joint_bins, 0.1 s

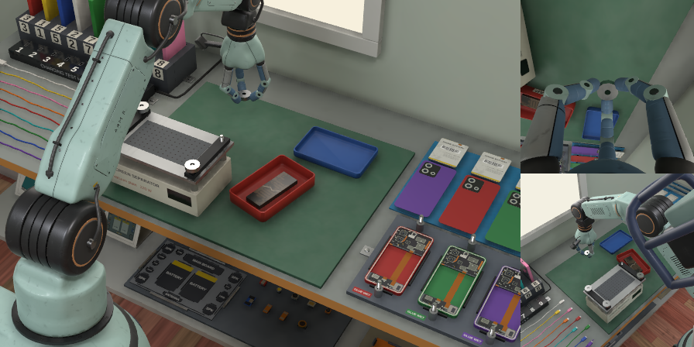R joints -5 37 72 -1 61 21, 587 48 112, 1 0 -100, 96 -27 1, 24, tips 0 -20 146, 18 10 147, -17 10 146. Torso joints 236. Base. Camera -679 -787 1222, 63 40 -66, 52 -85 -2

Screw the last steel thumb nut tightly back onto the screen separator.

128 121 135 127 129 89 16 128 128 128 128 128 128 128 128 128 128 128 128 128
